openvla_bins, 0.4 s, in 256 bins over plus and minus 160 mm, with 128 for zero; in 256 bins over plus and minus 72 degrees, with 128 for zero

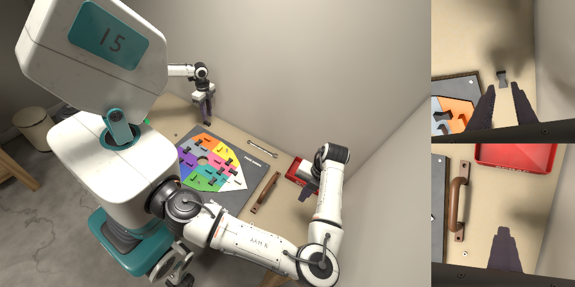R 321 200 827, -5 65 76, 82 46 -34, 0. L -45 -147 1194, 9 71 69, 58 -60 55, 32. Base. Camera 882, 5 -64 -76

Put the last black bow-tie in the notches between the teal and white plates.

128 128 128 128 128 128 0 127 147 148 128 129 129 64 128 128 128
